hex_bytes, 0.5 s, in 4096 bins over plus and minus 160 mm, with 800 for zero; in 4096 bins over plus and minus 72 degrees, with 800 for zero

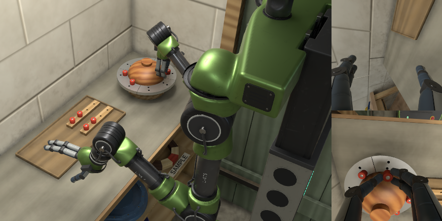R 39 1047 1456, 0 100 0, -38 0 -92, 14, tips 0 -16 145, 12 16 146, -12 15 146. L -278 1000 889, -84 46 28, 44 89 -15, 126, tips 0 75 145, 12 -74 147, -12 -74 147. Base. Camera 1180, 3 65 76, 100 -4 0

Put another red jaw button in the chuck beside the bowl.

8028028FE800800800FFA800800800800800800800800800800800800800800800000800800800800800800800800800800800800
